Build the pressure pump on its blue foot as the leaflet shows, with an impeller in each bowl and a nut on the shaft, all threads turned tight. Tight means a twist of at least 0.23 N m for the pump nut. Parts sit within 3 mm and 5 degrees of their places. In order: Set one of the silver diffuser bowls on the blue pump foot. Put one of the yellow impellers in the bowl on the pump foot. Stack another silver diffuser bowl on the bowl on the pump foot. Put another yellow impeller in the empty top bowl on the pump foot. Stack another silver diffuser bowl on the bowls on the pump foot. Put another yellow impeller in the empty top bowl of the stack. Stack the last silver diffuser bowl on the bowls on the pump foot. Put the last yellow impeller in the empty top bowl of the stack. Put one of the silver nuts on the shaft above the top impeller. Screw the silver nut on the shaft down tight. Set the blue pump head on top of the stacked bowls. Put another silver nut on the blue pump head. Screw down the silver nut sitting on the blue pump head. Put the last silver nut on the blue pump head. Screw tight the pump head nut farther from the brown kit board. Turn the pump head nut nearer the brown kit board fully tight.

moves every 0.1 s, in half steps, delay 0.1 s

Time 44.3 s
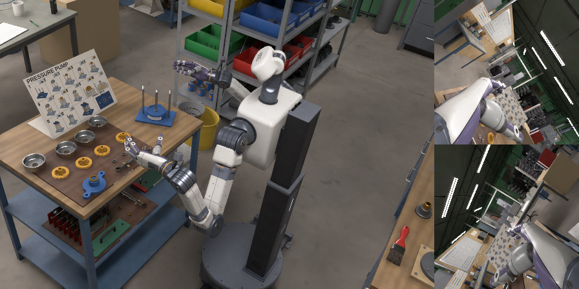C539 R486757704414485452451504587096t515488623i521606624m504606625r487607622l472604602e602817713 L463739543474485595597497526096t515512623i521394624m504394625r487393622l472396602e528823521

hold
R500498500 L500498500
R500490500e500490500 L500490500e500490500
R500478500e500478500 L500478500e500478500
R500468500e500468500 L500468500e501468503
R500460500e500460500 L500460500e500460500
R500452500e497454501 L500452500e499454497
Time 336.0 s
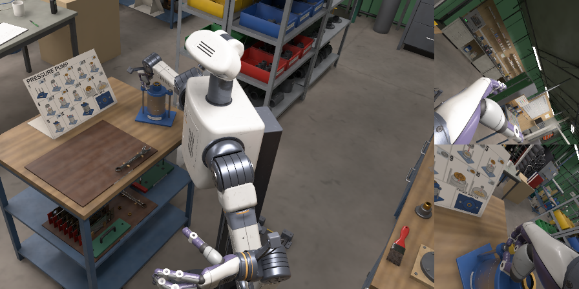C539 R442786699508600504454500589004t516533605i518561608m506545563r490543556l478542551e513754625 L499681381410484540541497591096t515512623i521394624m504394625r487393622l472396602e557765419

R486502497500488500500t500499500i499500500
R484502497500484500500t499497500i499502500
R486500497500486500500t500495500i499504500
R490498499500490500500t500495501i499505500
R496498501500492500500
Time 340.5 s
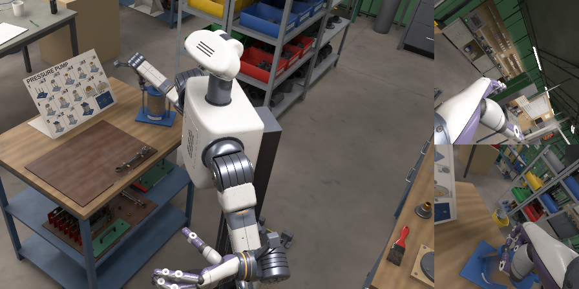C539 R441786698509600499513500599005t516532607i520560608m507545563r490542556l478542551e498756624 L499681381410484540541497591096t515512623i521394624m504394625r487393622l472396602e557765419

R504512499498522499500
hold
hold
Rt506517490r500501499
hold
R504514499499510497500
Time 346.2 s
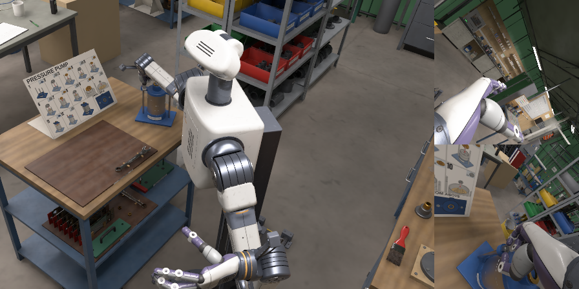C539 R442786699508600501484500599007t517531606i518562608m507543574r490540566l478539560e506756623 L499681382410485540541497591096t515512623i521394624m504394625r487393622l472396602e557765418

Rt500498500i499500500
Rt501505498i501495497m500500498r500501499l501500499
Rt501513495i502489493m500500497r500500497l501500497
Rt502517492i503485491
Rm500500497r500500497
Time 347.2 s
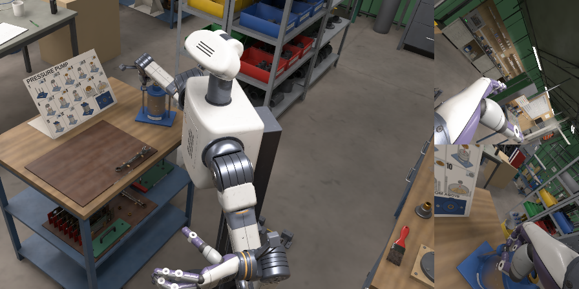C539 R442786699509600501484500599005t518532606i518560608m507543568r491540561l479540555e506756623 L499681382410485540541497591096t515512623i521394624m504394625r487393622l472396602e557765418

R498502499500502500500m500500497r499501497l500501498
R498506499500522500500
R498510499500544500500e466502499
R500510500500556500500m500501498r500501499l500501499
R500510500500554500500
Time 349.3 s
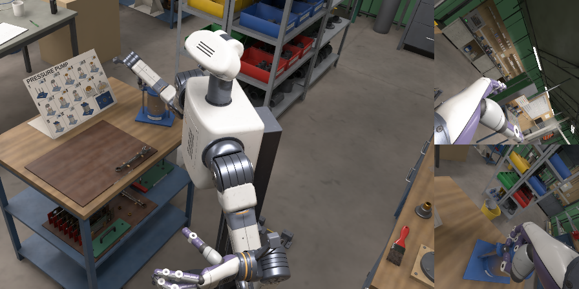C539 R442786698507600497540500592005t515533607i520560608m507545563r490543556l478542551e491756624 L499681381410484540541497591096t515512623i521394624m504394625r487393622l472396602e557765418

hold
R495506503499496497500t506513494i501487493
R495504503499490497500t502505498i500495498
R495502503500488500500t500499500i501501500
R495500503500486500500t500496500i501503500
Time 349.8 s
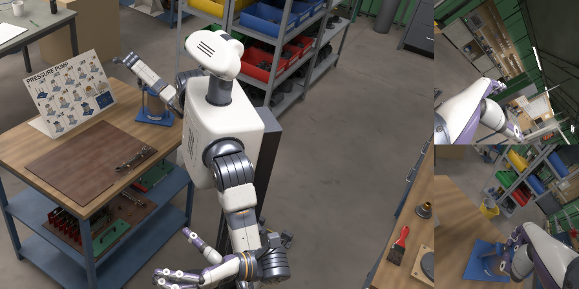C539 R442786698508600497539500592005t515533606i518560608m507545563r490543556l478542551e491755624 L499681381410484540541497591096t515512623i521394624m504394625r487393622l472396602e557765418

R495500503500488500500t500494500i500505500
R497500501500488500500t501493501i499507499m500499505r500498504l501498502
R500498500500486500500t502497500i499504500m500498507r500499504l500499503
R503498499500484500500t502500500i499502500m500499508r500498507l501498506
R502498501m500500506l500499503
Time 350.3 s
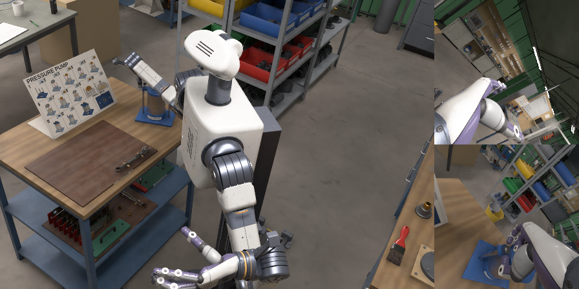C539 R441786698508600498528500596015t515526607i518567608m507544566r490541559l478541553e494756623 L498681382410485540541497591096t515512623i521394624m504394625r487393622l472396602e557765418

R500500500500496500500m500500505r500500504
Rr500500502l501499503
Rr500500502l501499503
hold
R502486501t499489501i498512500r500500502
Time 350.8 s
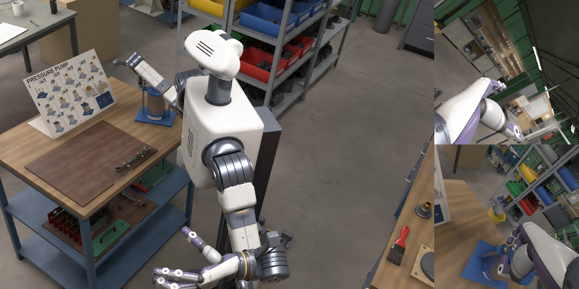C539 R441786698508600498523500597013t517527607i518567608m507543574r490541564l479539558e495756623 L499681382410485540541497591096t515512623i521394624m504394625r487393622l472396602e557765418

R502464501t498485510i497520514l500500501
R500434500t499481515i498518515e500480519
R500410500t499486514e498472527
R517402493502500507500i501504504
R548412482503500518500
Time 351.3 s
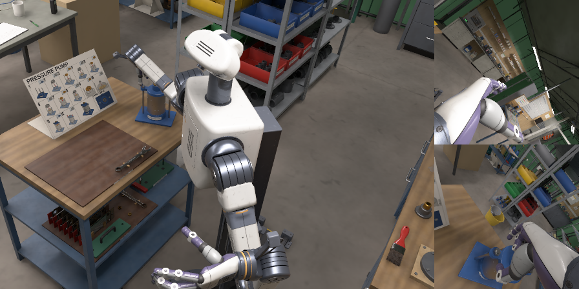C539 R442774698508600499523499597042t515508621i515587622m507543574r490541566l479539559e495753627 L499681382410485540541497591096t515512623i521394624m504394625r487393622l472396602e557765419

R580436470505500529500i500502501
R603464463507500536500t500499500
R615484458508502540500e580562417
R617490459510502541500e576558405
R615492458510502541500e563552399
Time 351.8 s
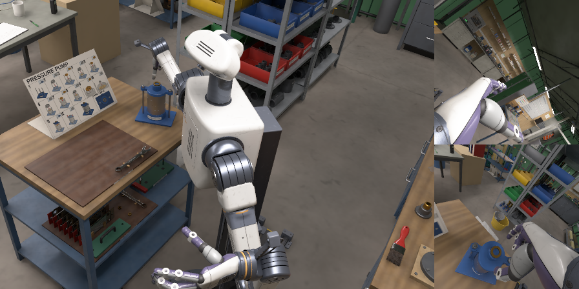C539 R461759691482598504524500597047t515504623i515590624m507543574r490541566l479539560e508762616 L499681382410485540541497591096t515512623i521394624m504394625r487393622l472396602e557765419

R613492457510502541500e549544398
R601494462509502537500e537534409
R583494471507500530500
R555498480504500520500
R524500491
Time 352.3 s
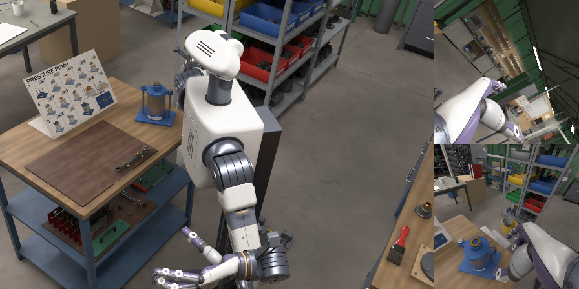C539 R486756681451586513525500597048t515504623i515590624m507543574r490541566l479539560e520772593 L499681382410485540541497591096t515512623i521394624m504394625r487393622l472396602e557765419

hold
R497500501500500500500
hold
hold
hold
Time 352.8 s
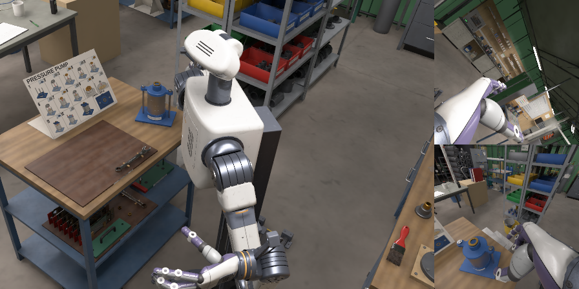C539 R489756680447584514525500597048t515504623i515590624m507543574r490541566l479539560e521772590 L499681382410485540541497591096t515512623i521394624m504394625r487393622l472396602e557765419

hold
hold
hold
hold
hold
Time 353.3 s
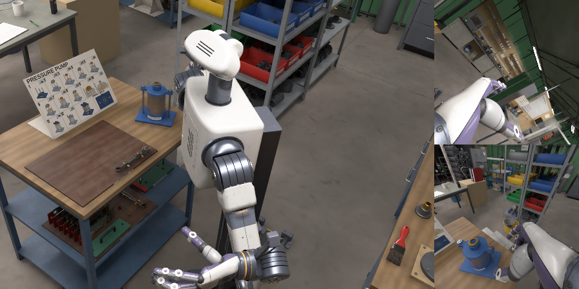C539 R489756680447584514525500597048t515504623i515590624m507543574r490541566l479539560e521772590 L499681382410485540541497591096t515512623i521394624m504394625r487393622l472396602e557765419

hold
hold
hold
hold
hold
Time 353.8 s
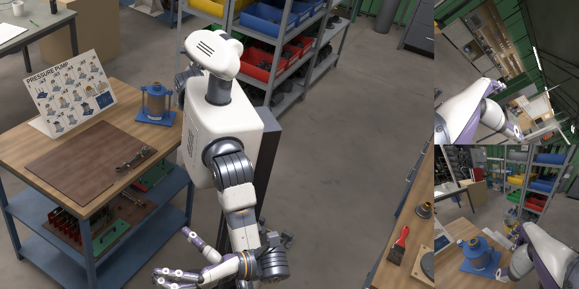C539 R489756680447584514525500597048t515504623i515590624m507543574r490541566l479539560e521772590 L499681382410485540541497591096t515512623i521394624m504394625r487393622l472396602e557765419

done
